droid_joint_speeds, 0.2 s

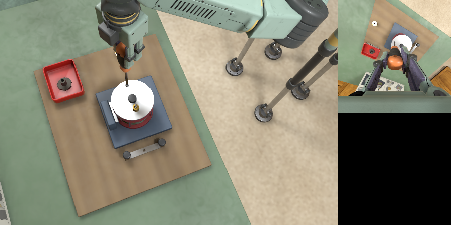R joints -37 117 80 59 -109 -111 -49, 809 33 1073, 1 0 -100, -35 94 0, 31. Torso joints 589. Base. Camera 941 377 1752, -21 -25 -95, -88 48 7

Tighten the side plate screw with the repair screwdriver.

[0.02, -0.08, -0.13, -0.02, 0.13, -0.09, 1.95, 1.00, -0.002, 0.000, 0.000, 0.00]
